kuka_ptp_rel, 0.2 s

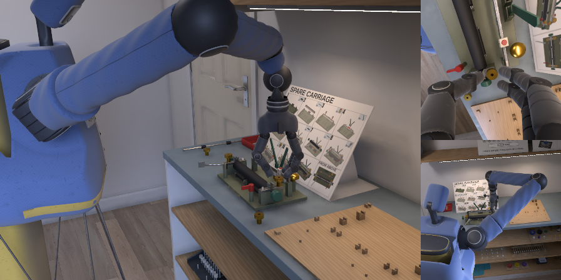R joints 123 44 -119 117 -75 19 166, 683 -253 107, 0 0 -100, 99 -11 0, 26, tips 0 -25 176, 15 24 178, -15 24 178. Torso joints 587. Base. Camera 323 -1454 597, 13 94 -30, 99 -15 -5

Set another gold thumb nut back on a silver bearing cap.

PTP_REL {A1 0.49, A2 0.70, A3 -0.49, A4 0.60, A5 0.08, A6 0.06, A7 -9.39}
GRIP(27.5)
